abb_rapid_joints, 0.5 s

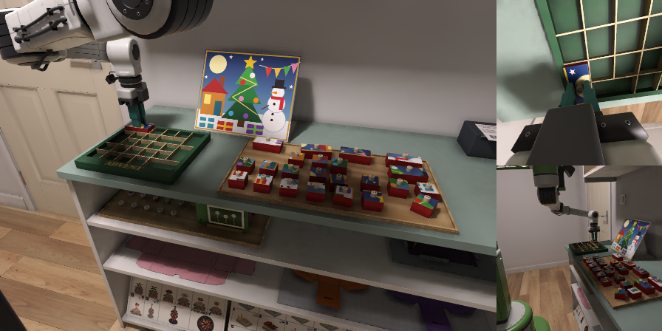R joints -83 77 101 72 -81 -75 98, 730 373 52, 0 0 -100, -100 -1 0, 19. Torso joints 454. Base. Camera -86 -238 467, 82 23 -52, 27 -96 0
MoveAbsJ [-82.8,77.0,101.1,71.6,-81.1,-75.4,98.5], vmax, fine, tool0;
g_MoveTo 18.5;
Set_torso [453.9];
Set_base [0.0,0.0,0.0];

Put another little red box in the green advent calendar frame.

MoveAbsJ [-84.8,79.2,100.2,79.9,-81.1,-78.1,84.5], vmax, fine, tool0;
g_MoveTo 31.0;
Set_base [0.2,0.0,0.0];
